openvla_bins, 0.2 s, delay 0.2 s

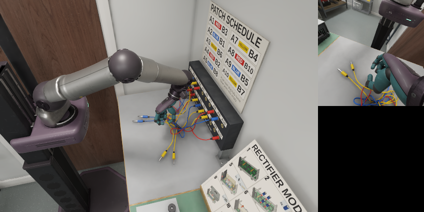R 36 89 942, 16 90 41, -98 19 -3, 8, tips 17 31 106, 18 64 108, 7 44 75, -10 40 66, -21 39 60. Base. Camera 836, -1 -73 -69

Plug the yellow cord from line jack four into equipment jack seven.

126 148 123 131 157 156 22 128 128 128 128 128 128 128 128 128 128 128 128 128 128 128 128 128 128
